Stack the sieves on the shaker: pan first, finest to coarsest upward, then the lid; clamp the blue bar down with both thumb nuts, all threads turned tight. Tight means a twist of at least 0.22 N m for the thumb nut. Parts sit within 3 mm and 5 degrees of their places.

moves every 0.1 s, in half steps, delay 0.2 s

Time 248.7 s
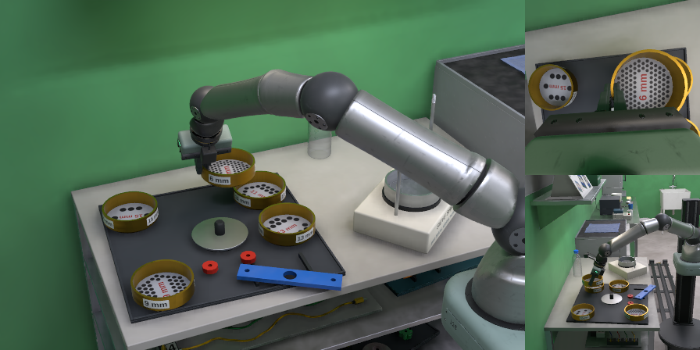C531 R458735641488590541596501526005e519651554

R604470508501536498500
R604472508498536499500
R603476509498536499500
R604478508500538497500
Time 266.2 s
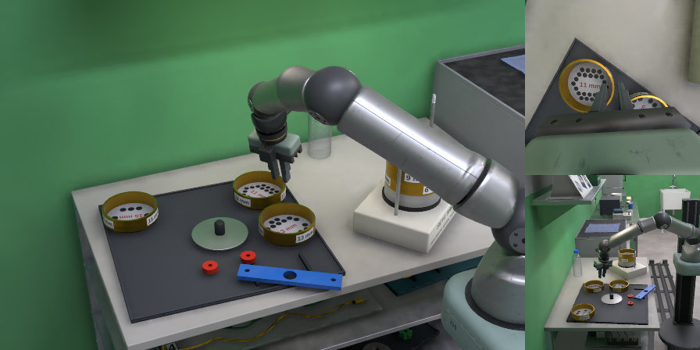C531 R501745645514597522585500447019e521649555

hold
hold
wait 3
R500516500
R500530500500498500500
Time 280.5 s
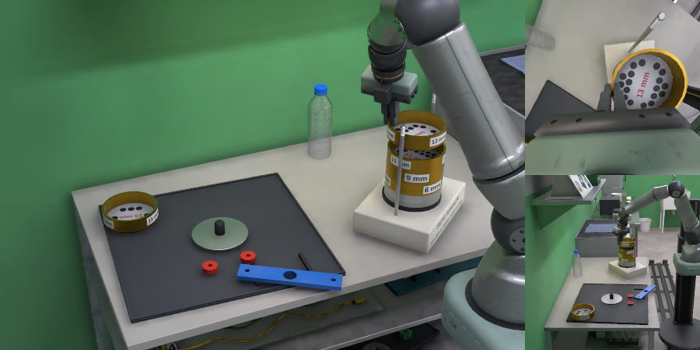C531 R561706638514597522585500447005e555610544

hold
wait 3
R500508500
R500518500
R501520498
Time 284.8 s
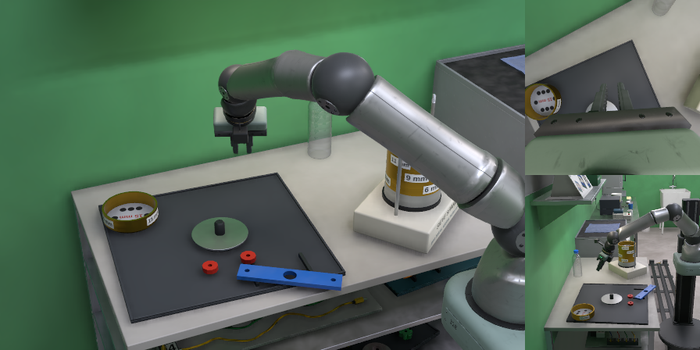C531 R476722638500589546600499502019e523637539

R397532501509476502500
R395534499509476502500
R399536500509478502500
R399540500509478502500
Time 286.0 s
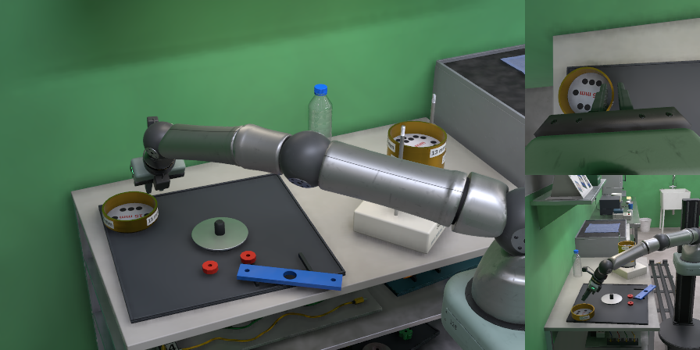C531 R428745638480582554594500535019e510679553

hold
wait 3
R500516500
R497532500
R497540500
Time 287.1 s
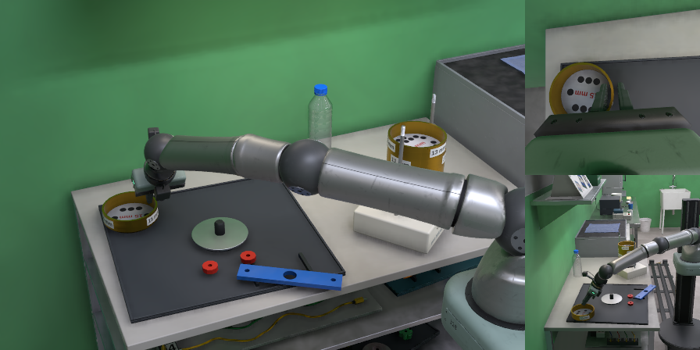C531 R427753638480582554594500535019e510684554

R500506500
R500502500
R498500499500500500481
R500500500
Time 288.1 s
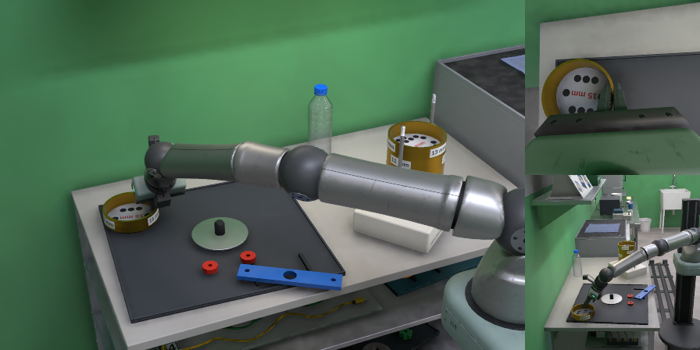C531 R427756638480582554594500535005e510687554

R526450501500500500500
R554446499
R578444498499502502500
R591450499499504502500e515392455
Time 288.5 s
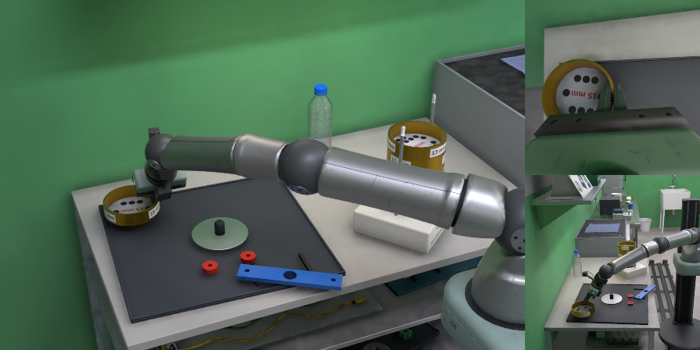C531 R429751638481582554594499535005e510680552

R598454500500508500500e521406460
R598456500500510500500
R599456501500508500500
R599454501500508500500
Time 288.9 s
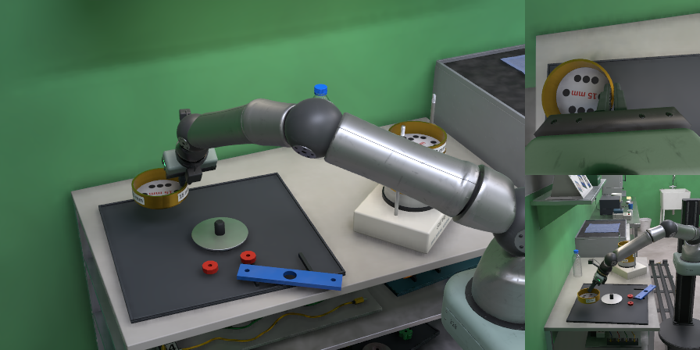C531 R448739638481582554595500533005e513656542

R598456500500510500500
R598456500500510500500
R598456503500508500500
R598456503500508500500
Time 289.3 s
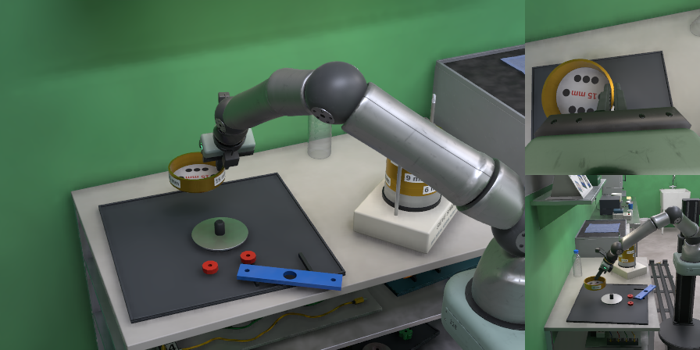C531 R470730638485582556596500527005e522639538

R599460501498510499500
R598458500500510500500
R599458501499508502500
R599460501499508502500
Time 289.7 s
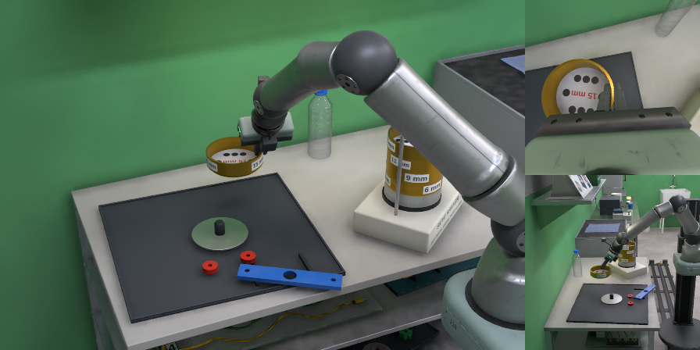C531 R491721638489582556598499521005e532625535

R599460501500510500500
R596460498500508500500
R599462498500508500500
R601462500500510500500
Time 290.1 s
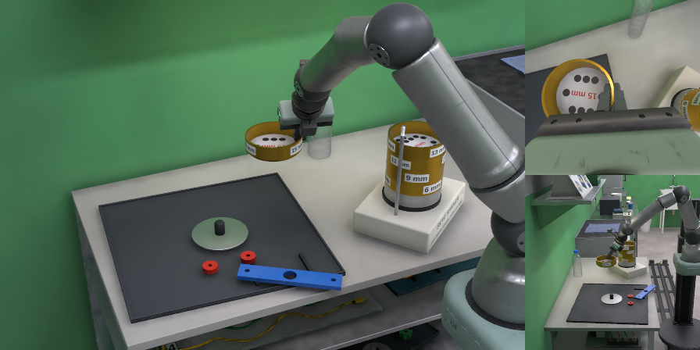C531 R513712638492582557599500514005e544614533

R599466498500508500500
R602468498500508500500
R603472497502508501500
R602476492502508501500
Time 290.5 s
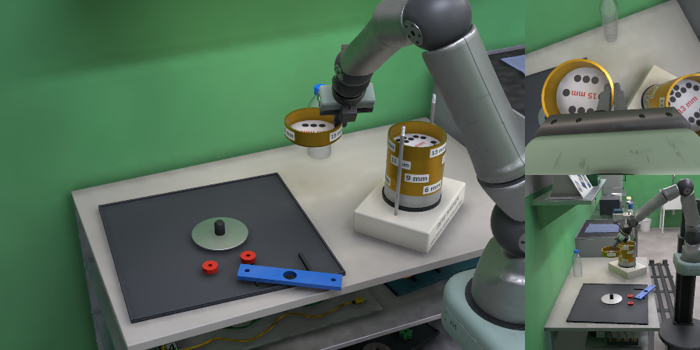C531 R535704637496582557600499509005e558606531

R604482492500510500500
R606486491500510500500
R605492488500508500500
R602494485499506502500
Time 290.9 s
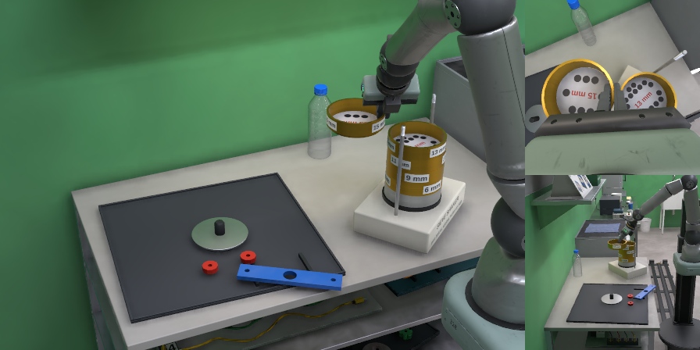C531 R558699636499582558600499502005e572600528

R592496485502506501500
R577500484502504501500
R553502488
R532500493
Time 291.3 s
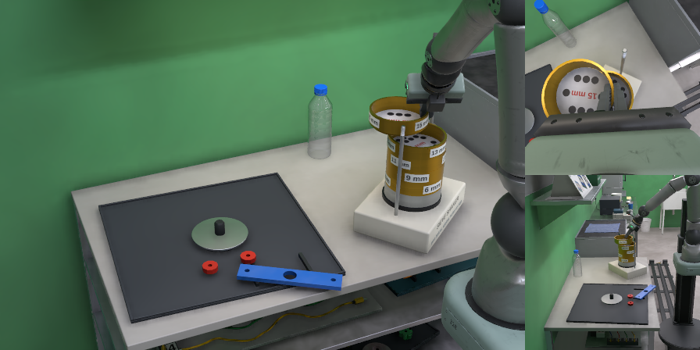C531 R581698633502582558600500497005e586597526

R515498497
hold
hold
hold
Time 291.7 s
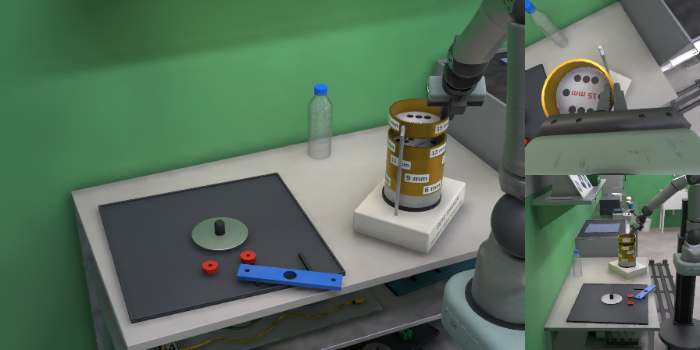C531 R589698631502582558600500497005e590596524

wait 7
R500510503
R499520504
R499522504
R499518502500500503500
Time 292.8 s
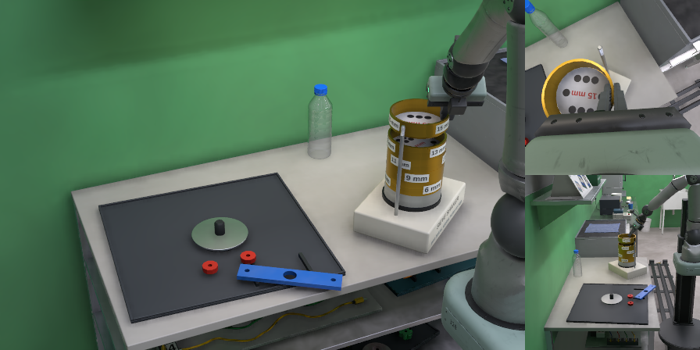C531 R589699631502582558600499497005e591596525

R497516500
R499514502
R499510502
R500506500
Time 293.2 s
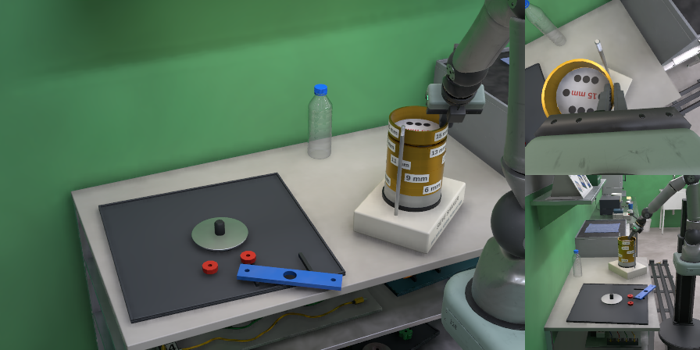C531 R589704631502582558600500496005e592597529

hold
hold
hold
hold
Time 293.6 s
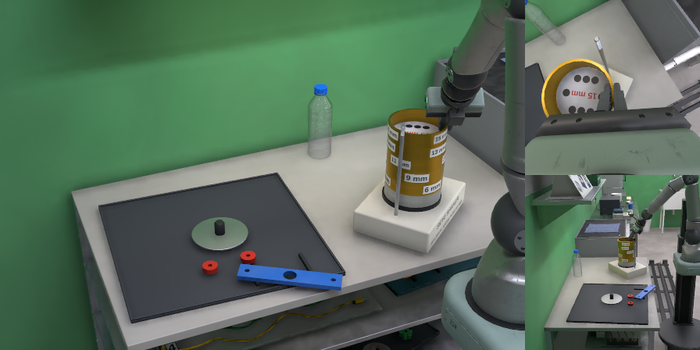C531 R589705632502582558600500497005e591597530

hold
R498504499500500500513
hold
R500502500
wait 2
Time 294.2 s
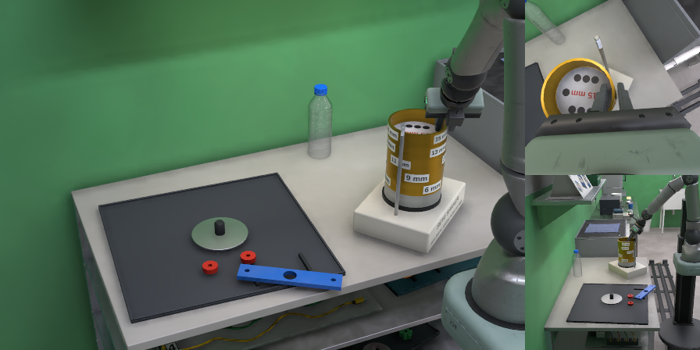C531 R589706632502582557600500497018e590597530

R500492500
R501486498
R500482500
R502482501
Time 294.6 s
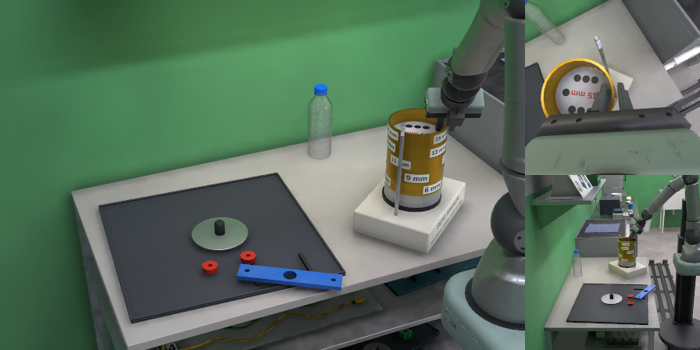C531 R589705632502582557600500497018e591597530

R500482500
R496478499
R493474499
R493472499
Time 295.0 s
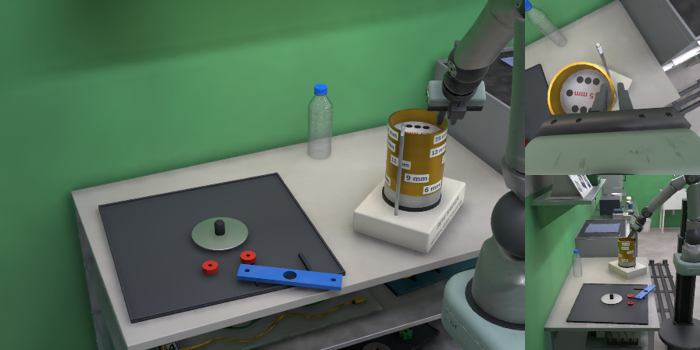C531 R589701632502582557600500497018e594596527

R474474496
R438480492497500500500
R410488488494500500500
R398496486492500501500
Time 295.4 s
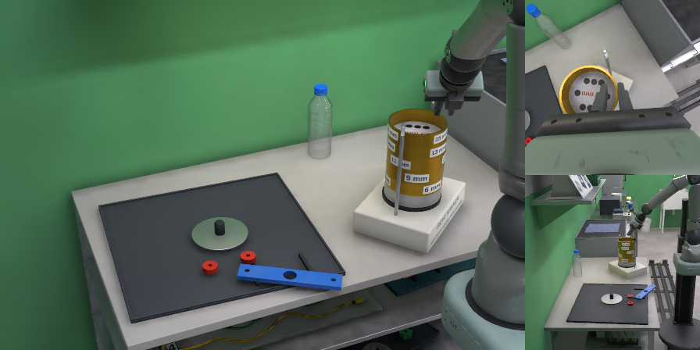C531 R586695631502582558600500497018e589597522

R397504485489500501500
R397510485487500500500e444514507
R397516485487500500524
R395522484486500501500
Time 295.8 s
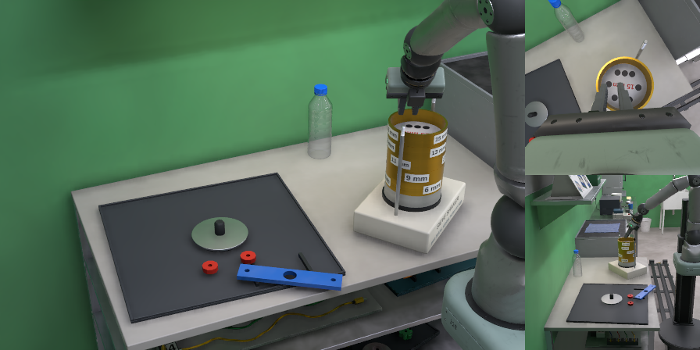C531 R565694628502585552600500496018e579598521

R398528484486498501500
R401534483487498502500
R401538483487500502500
R404540486486500501500
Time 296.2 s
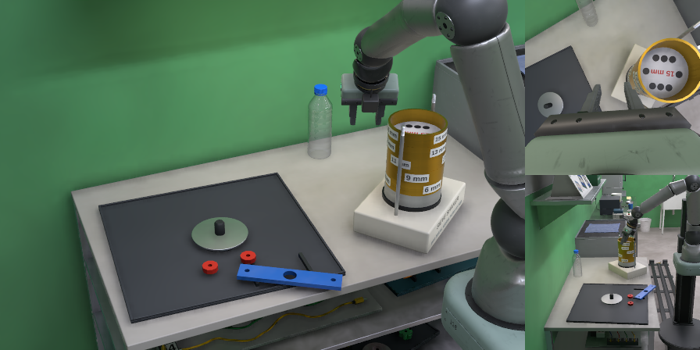C531 R542699625502590543600500496042e564603523

R404542486487498500500
R405544484489498501500
R405546484487500502500
R407546486486500501500
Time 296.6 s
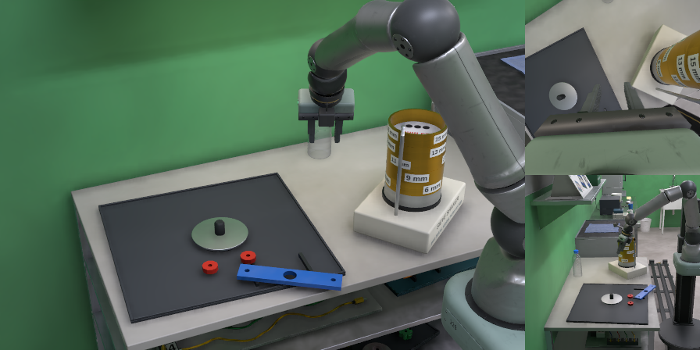C531 R520708621502594534600499497042e549610527

R407548486486500501500
R408548484487500502500
R410550485487500502500
R410552485486500501500
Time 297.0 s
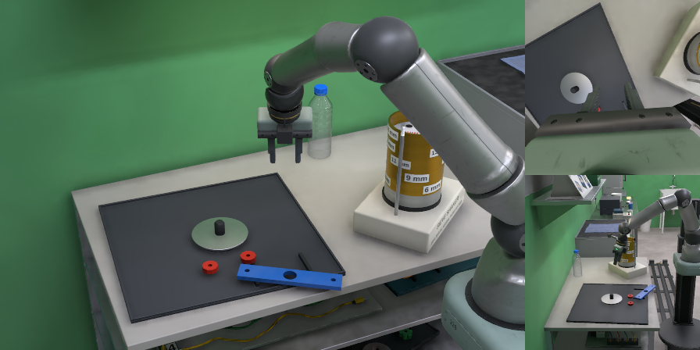C531 R500718618501597524600499496042e536621532

R410554485487500500500
R411556487489500501500
R424558487490498502500
R441562492493500502500
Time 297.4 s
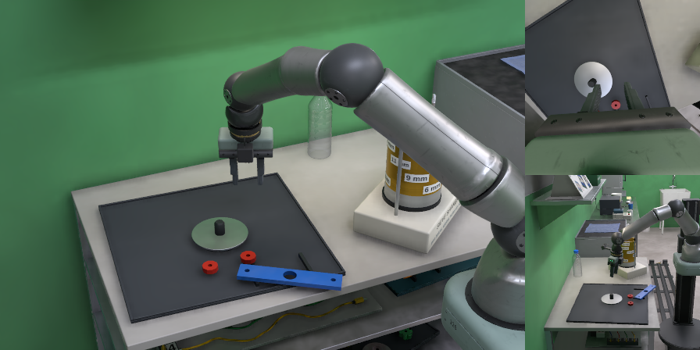C531 R480730615502599514600499496042e525634538

R463554494496500502500
R483538498
R494520500
R500510500
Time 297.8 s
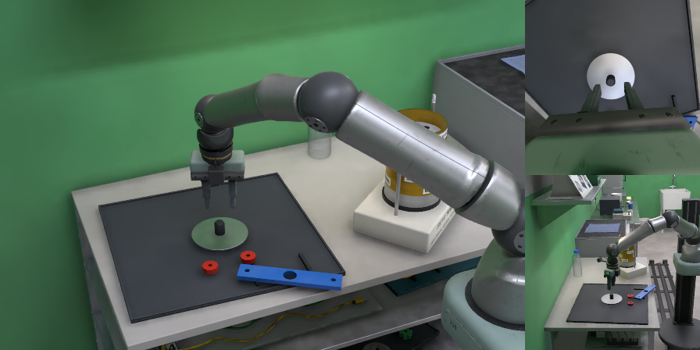C531 R466743612501600509600499497042e518647543

hold
hold
hold
hold
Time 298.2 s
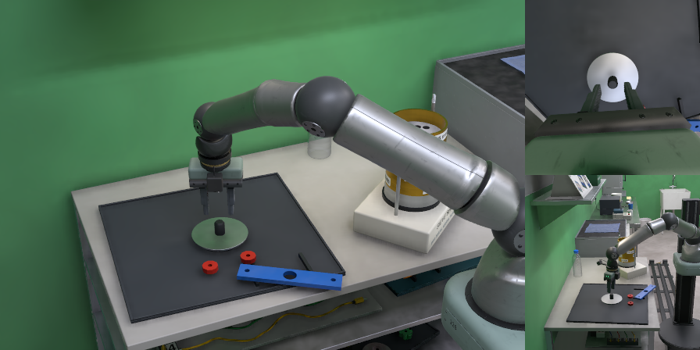C531 R466745612501600509600500497042e517649543

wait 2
R498516499e493512496
R498530499
R498538499
R501538498
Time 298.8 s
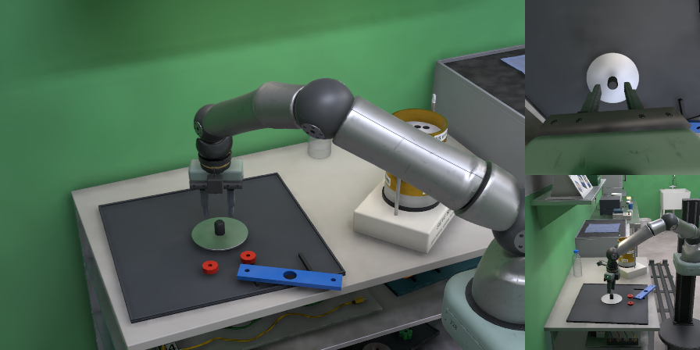C531 R466748612501600509600500497042e516650543

R500532500
R500522500
R500514500
R500508500
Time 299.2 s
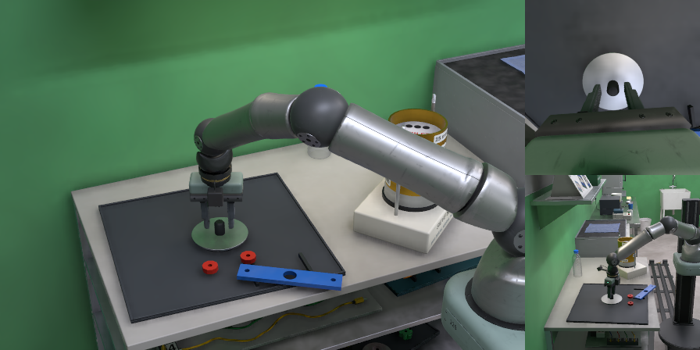C531 R466755612501600509600500497042e515654544

hold
hold
R500500500500500500460
R500500500500500500460
R500500500500500500470
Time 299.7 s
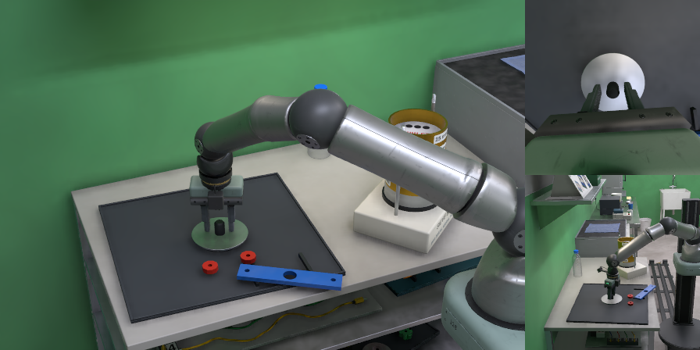C531 R466756612500600509600500497042e514655544

hold
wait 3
R498482499
R503462500
R523434507
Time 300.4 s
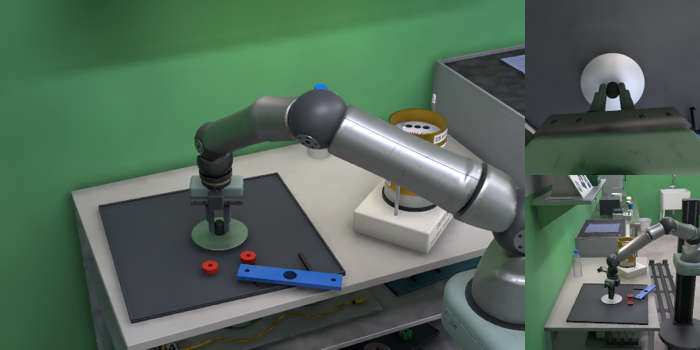C531 R466756612501600509600500497022e514655544

R548418515
R567414521
R575422523
R578426522
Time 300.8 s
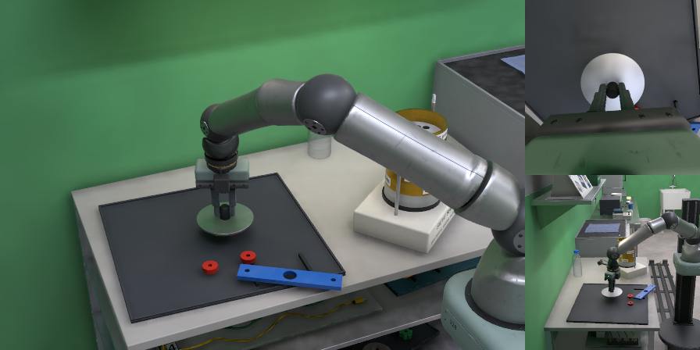C531 R471744614500600509600500497022e519646543

R580426524
R583426524
R583428524e545450494
R583430524
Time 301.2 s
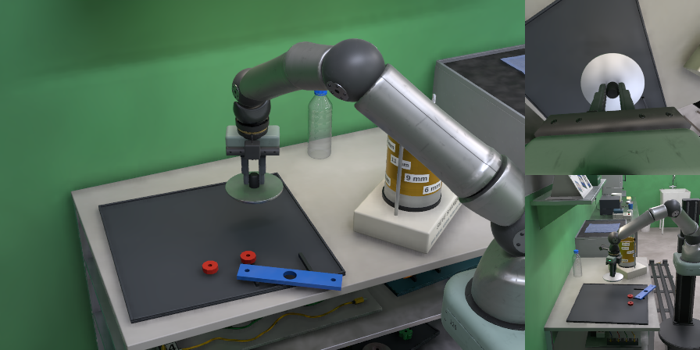C531 R488728619500600509600500497022e529631543

R581432522
R585432523
R585434523
R588436523
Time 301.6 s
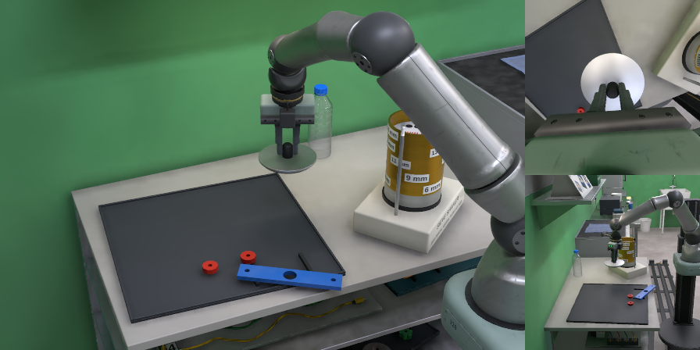C531 R506713624500600509600500497022e540620542

R590440522
R592444521
R595450521
R601460518
